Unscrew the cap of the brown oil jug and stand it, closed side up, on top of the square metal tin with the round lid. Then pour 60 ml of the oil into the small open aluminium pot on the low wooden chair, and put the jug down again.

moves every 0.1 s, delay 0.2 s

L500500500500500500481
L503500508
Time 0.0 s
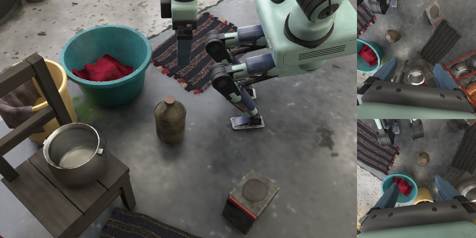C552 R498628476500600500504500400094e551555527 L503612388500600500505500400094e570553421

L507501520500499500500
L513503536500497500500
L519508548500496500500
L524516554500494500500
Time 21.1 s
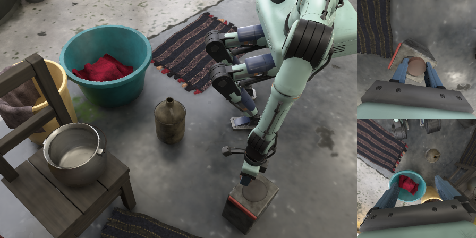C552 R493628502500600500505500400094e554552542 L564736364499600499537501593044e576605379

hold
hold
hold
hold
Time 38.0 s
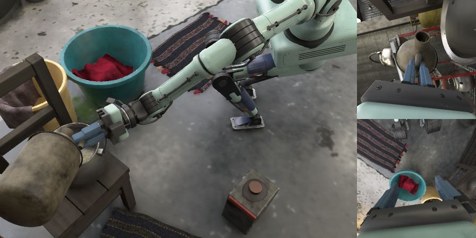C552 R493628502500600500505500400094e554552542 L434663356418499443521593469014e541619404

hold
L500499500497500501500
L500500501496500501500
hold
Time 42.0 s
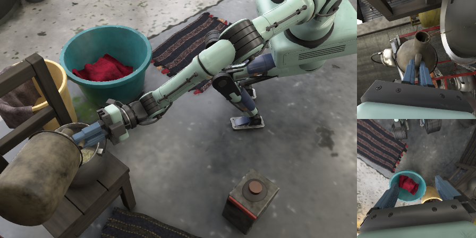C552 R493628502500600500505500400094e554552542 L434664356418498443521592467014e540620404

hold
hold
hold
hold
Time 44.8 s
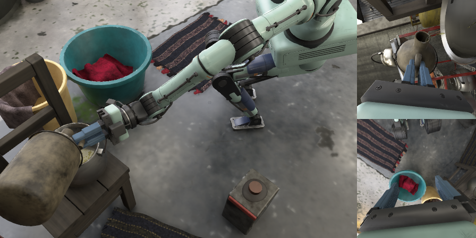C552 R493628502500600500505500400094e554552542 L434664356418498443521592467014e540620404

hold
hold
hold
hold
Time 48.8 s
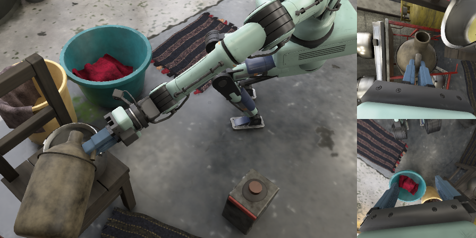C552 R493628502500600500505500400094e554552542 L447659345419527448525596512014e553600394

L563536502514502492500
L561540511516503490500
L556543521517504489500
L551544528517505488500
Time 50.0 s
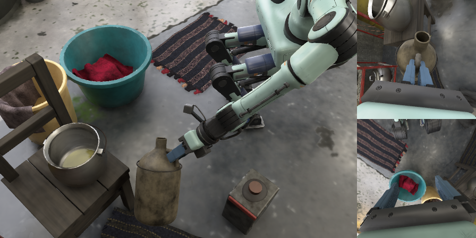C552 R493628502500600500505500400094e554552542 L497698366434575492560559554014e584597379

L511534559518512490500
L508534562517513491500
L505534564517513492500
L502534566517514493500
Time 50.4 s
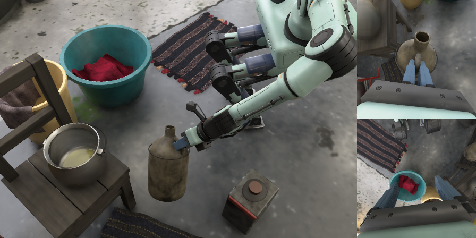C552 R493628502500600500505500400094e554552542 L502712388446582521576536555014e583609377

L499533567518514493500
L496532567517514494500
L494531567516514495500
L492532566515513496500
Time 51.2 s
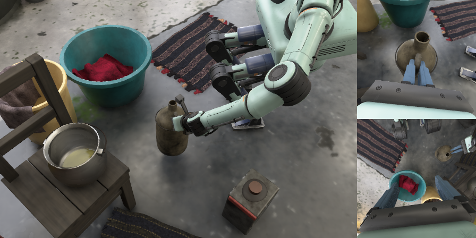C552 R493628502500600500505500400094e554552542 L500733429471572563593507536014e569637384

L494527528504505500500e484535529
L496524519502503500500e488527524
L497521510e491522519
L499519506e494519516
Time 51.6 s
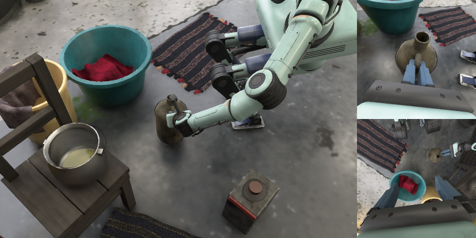C552 R493628502500600500505500400094e554552542 L496744444479565573597501526014e562653395

L500512502e496514510
R500500500 Le498508505
L500501500
hold
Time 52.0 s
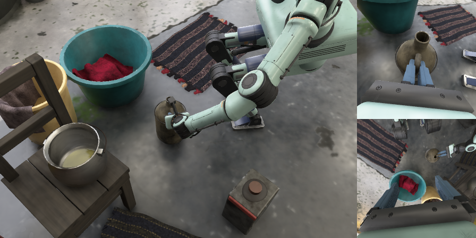C552 R493628502500600500505500400094e554551542 L496751447481565574597501525014e559660401

hold
hold
L500499500499500501500
hold
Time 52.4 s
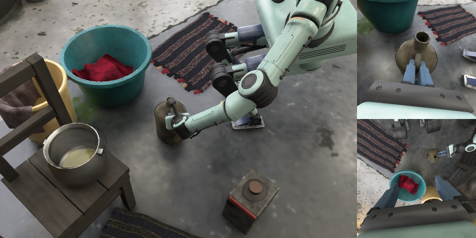C552 R493628502500600500505500400094e554551542 L496751447480565574597501525014e560660401

hold
hold
L499501499501500499540
L499501499501500499540
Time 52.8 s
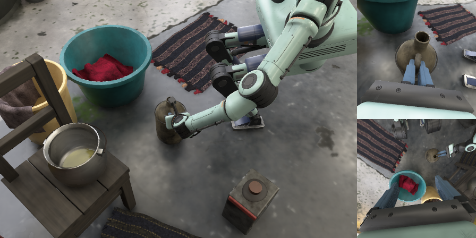C552 R493628502500600500505500400094e554551542 L496751447480565573597502524014e560659401

L500500500500500500538
hold
L500500500
hold
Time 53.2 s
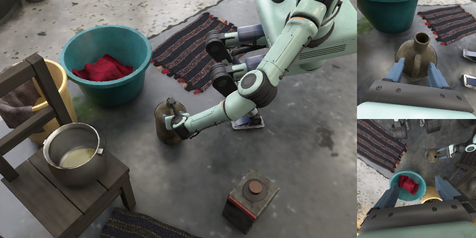C552 R493628502500600500505500400094e554551542 L496751447481564574597501525061e559660401

hold
L501496496501500499500
L503491490502500499500
L504482483
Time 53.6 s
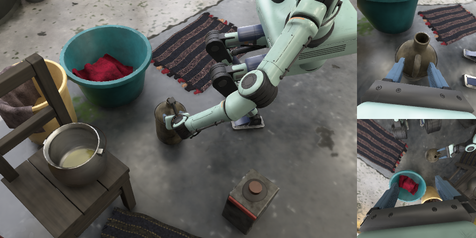C552 R493628502500600500505500400094e554551542 L496751447480565574597501525061e559660401

L505474478
L505463476
L506453477
L505449482
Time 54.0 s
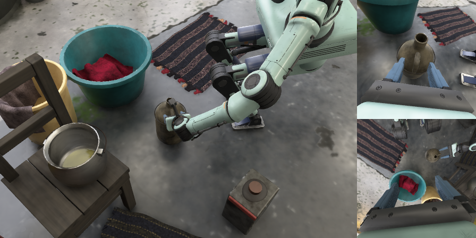C552 R493628502500600500505500400094e554551542 L497746443481564575597500525061e561656397

L504449487e511459476
L503456492e510466482
L502463494
L501475496
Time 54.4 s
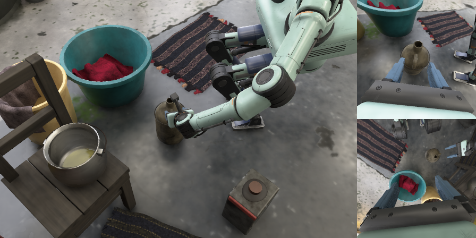C552 R493628502500600500505500400094e554551542 L499730436481564574597500525061e565642388

hold
hold
hold
hold
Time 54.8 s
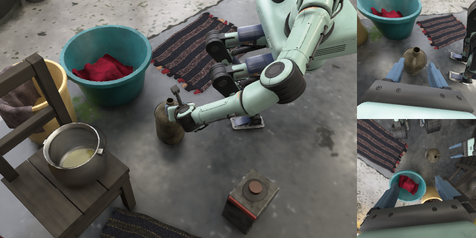C552 R493628502500600500505500400094e554551542 L499720434481564575597500525061e567634384

hold
hold
L500501500
hold
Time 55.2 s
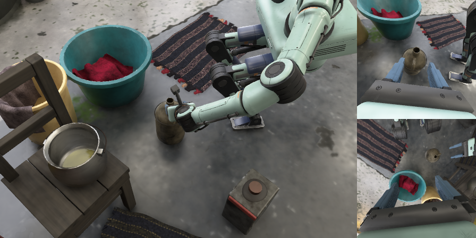C552 R493628502500600500505500400094e554551542 L499720434481564575597500525061e567634384

hold
L500501500
hold
hold
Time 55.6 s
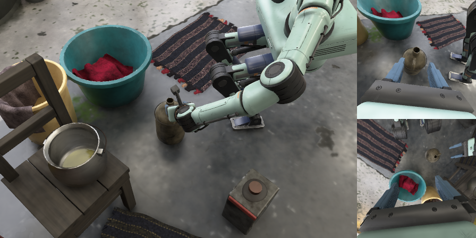C552 R493628502500600500505500400094e554551542 L499720434481564575597500525061e567635384

hold
hold
hold
hold
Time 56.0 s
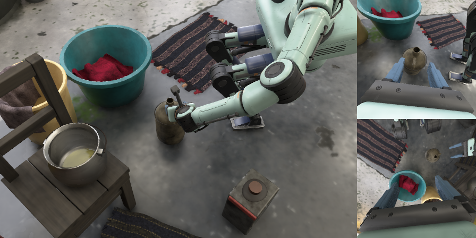C552 R493628502500600500505500400094e554551542 L499721434481564575597500525061e567635384

hold
hold
hold
hold
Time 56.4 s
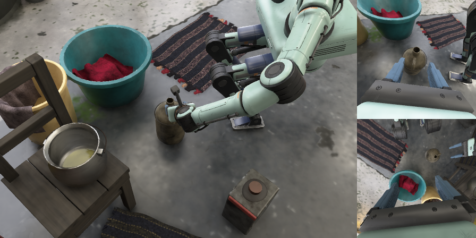C552 R493628502500600500505500400094e554551542 L499721434481564575597500525061e567635384

hold
hold
hold
hold
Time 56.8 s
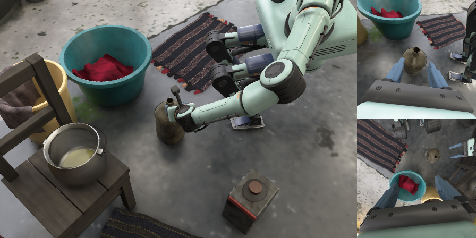C552 R493628502500600500505500400094e554551542 L499721434481564575597500525061e567635384

hold
hold
hold
hold
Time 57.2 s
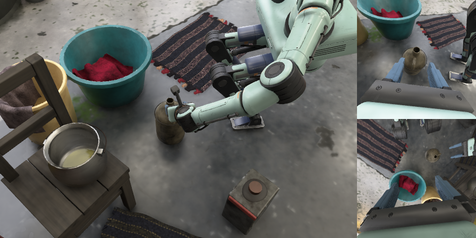C552 R493628502500600500505500400094e554551542 L499721434481564575597500525061e567635384

done
